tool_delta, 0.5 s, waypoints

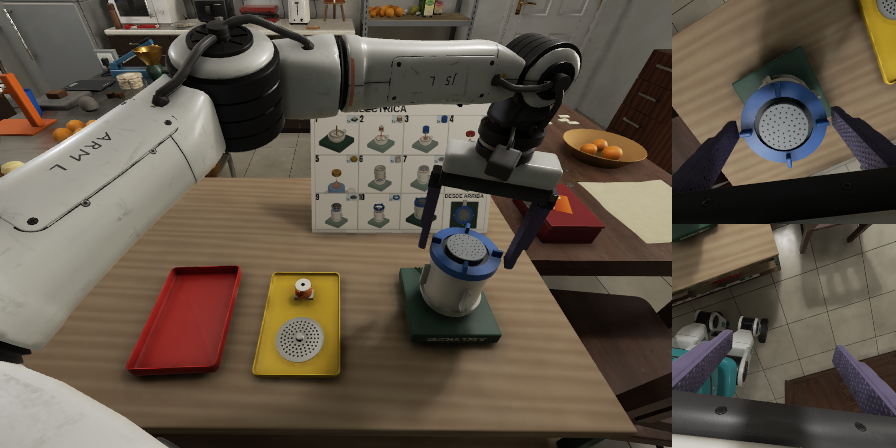R 391 106 -24, 0 100 0, 89 0 -45, 128. L 204 349 344, 0 100 0, -94 0 34, 118. Base. Head 27 41. Camera 509, 0 66 76, 100 0 0

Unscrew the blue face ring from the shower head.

R500500500 L500500500500500496476 B500500500
